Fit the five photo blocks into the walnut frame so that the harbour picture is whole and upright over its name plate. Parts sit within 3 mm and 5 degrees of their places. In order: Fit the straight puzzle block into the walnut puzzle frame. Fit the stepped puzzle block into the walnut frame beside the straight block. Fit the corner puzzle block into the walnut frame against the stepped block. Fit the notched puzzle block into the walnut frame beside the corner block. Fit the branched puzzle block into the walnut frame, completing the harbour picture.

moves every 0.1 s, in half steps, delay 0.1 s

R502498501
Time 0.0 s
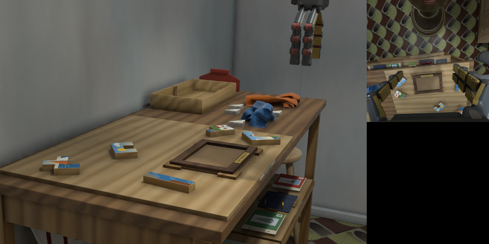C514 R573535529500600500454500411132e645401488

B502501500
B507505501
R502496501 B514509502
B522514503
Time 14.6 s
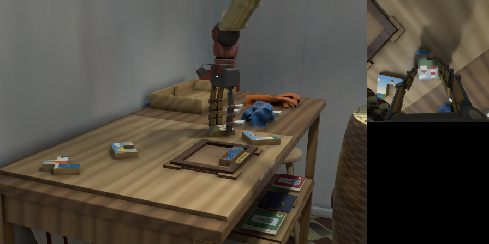C514 R534595621500600500454500589067e572458550

R501496498
hold
hold
hold
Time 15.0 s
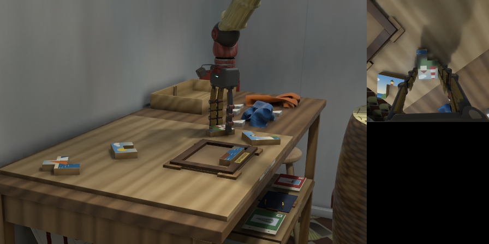C514 R533595621500600500454500589059e572458550

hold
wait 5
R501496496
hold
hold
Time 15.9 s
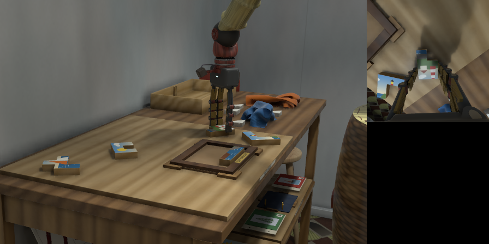C514 R533595621500600500454500589058e572458550

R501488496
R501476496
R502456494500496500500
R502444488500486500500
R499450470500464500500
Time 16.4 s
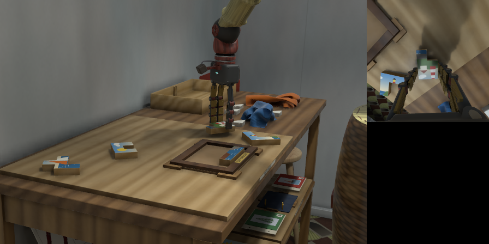C514 R534591620500600500453500588059e572455549

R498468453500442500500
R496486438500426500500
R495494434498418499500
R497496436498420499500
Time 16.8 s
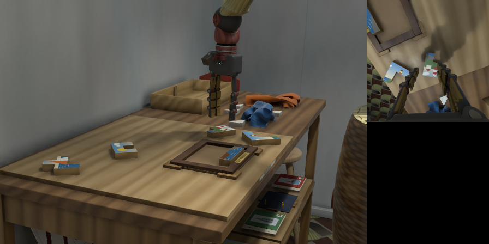C514 R533585612500600501423499564051e573446542

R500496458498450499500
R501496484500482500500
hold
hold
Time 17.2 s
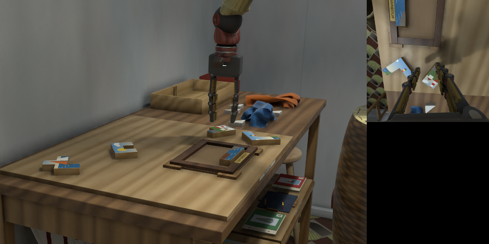C514 R532584603500600501405500530046e572443538

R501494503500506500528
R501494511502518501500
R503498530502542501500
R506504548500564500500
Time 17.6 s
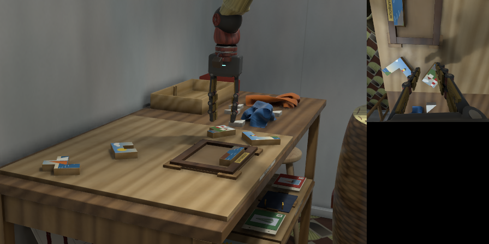C514 R532584605500600501407500536046e573443539

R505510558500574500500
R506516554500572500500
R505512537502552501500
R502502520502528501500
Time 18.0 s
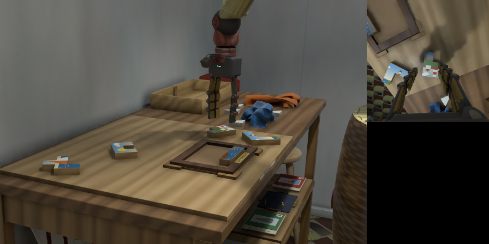C514 R533587616501600500435501576066e573451546

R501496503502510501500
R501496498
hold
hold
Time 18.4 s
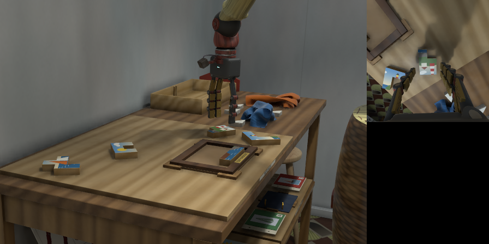C514 R534588619500600500446500584074e573452547

hold
hold
R501500496
R501508498500502500500
R501522498
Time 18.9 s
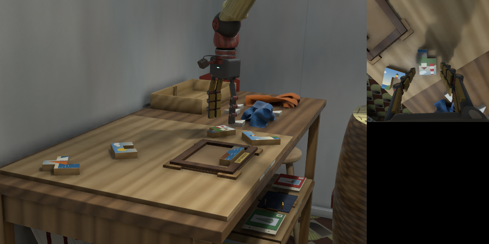C514 R534588619500600501445500584074e573453547

R503532499500500500493
R503528497
R501514496
R501502496
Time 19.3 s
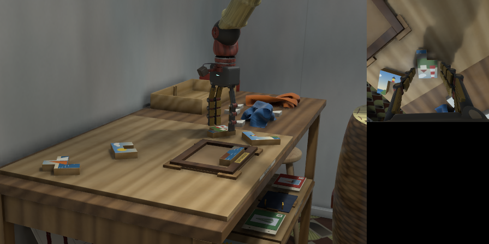C514 R534595619501600500446500584074e572457549

hold
hold
R501496498500500500479
hold
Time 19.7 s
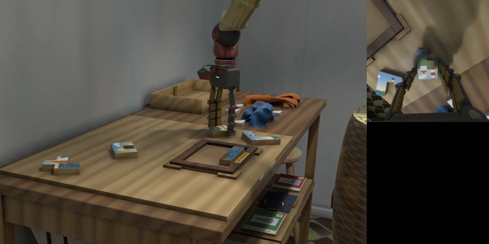C514 R534595619500600500446500584067e572457549

hold
hold
hold
hold
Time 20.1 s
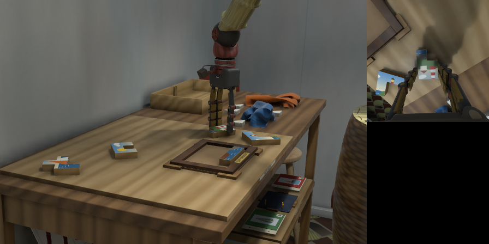C514 R534596619501600500446500584059e572457549

hold
hold
R501488498
R501476496
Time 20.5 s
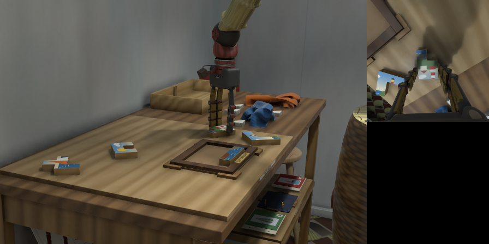C514 R534595619501600500446500584058e572457549

R500456492502494501500
R500442485500484500500
R499448468500460500500
R498466447500436500500
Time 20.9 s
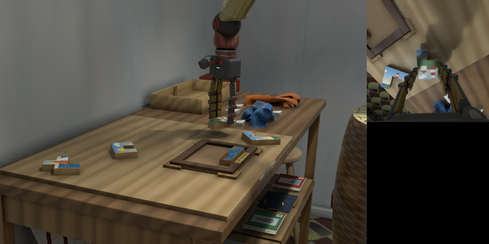C514 R533587617500600501439499579058e573452546

R496486432500416500500
R496492425498408499500
R497496422498404499500
R495496423498402499500
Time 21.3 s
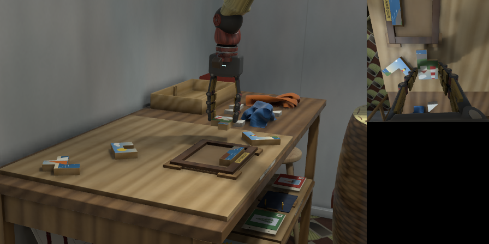C514 R532584601500600501402499519058e573441537

R496496424500402500500
R497496422500402500500
R497500422498402499500
R496506424498404499500
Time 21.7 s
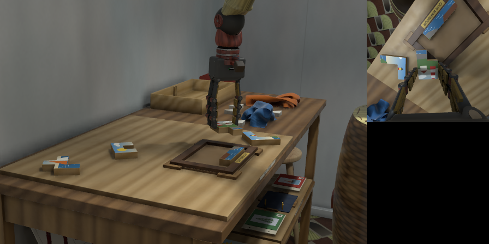C514 R532584587499600501410500457058e572437531

R495510429498410499500
R497510436500422500500
R499508456500446500500
R499502475500470500500
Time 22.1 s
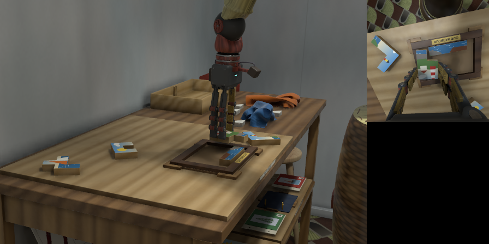C514 R531587573499600501451500413058e570434525

R501498490498488499500
hold
hold
hold
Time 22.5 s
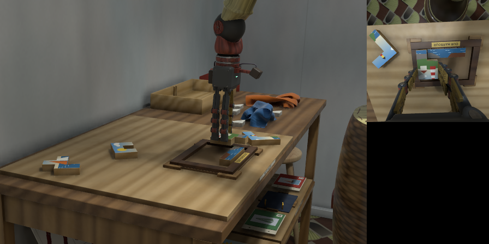C514 R531588571499600500459499409058e570434524

hold
R499500497
R499502497
R501506498
R501506498
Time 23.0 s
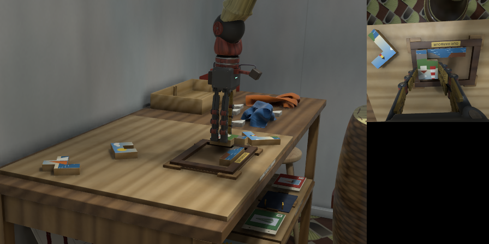C514 R530589571500600500459500409058e569434524

R501506498
R499504497
R499506496
R501506496
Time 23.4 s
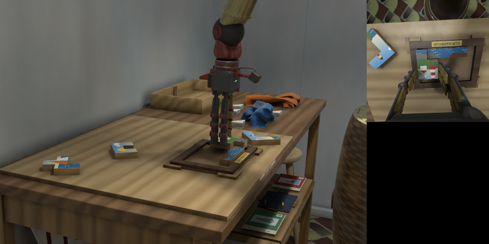C514 R530591571500600500459500409058e569436525

R503506497
R504506499
R504508499
R503506497
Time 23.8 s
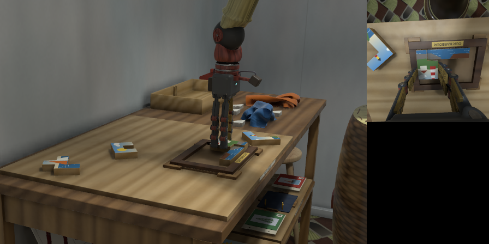C514 R530593571500600500459500409058e568437526

R501502496
hold
hold
R503496499500500500510
R503498499500500500509
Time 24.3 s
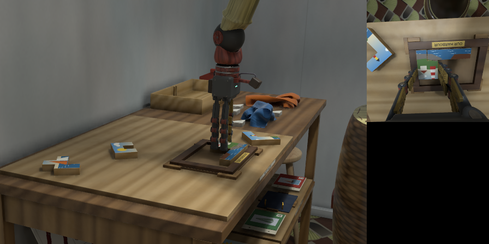C514 R531594571499600500459500409058e568438526

hold
hold
hold
hold
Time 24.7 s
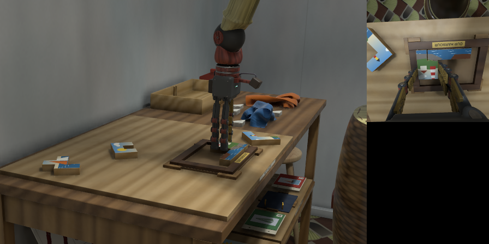C514 R531594571499600500459500409060e568438526

hold
hold
R501494496
R501486496
R501476498500500500536
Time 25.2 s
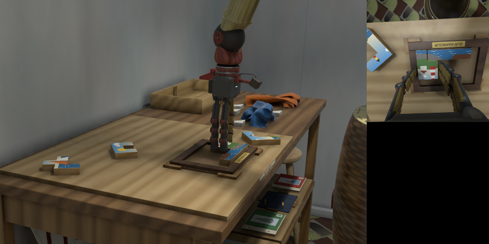C514 R531594571500600500459500409067e568438526

R506458506502496501500
R517446518502488501500
R536452540500474500500
R554472561498460499500
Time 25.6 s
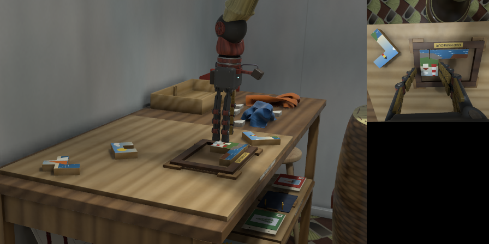C514 R532587573499600501462500407068e571433524

R568496578498452499500
R572512585500448500500
R570524578500450500500
R561526567502456501500
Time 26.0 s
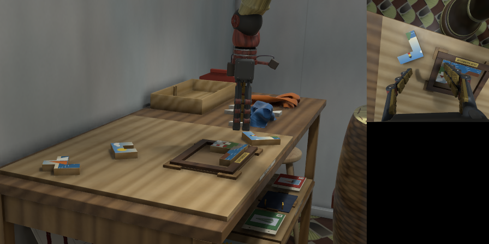C514 R545585588499600499495499400096e579435532

R541518542503468499500
R523508522503482499500
R506500506
R503500499
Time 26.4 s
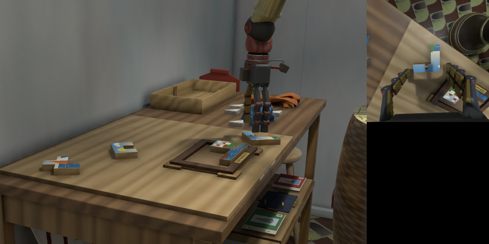C514 R555589599499600499520499402103e584439539

hold
hold
R498502499
R494508498
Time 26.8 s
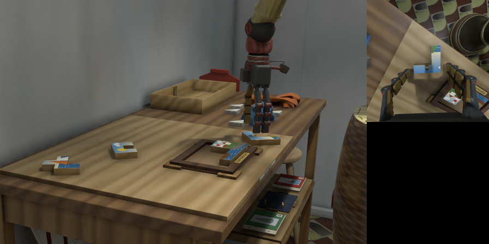C514 R555590599499600499520499402103e584440540

R494520498
R496528499500500500493
R499526497
R501514498
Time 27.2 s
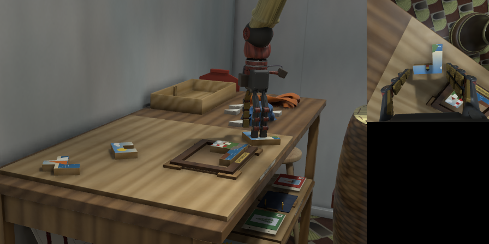C514 R554594600499600499520499402103e582443542

R501502498502500501500
hold
hold
R501496498500500500479
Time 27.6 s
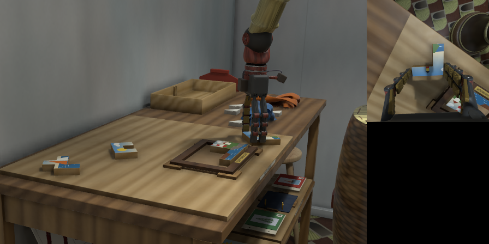C514 R554597600499600499520499402096e582445542

hold
hold
hold
hold
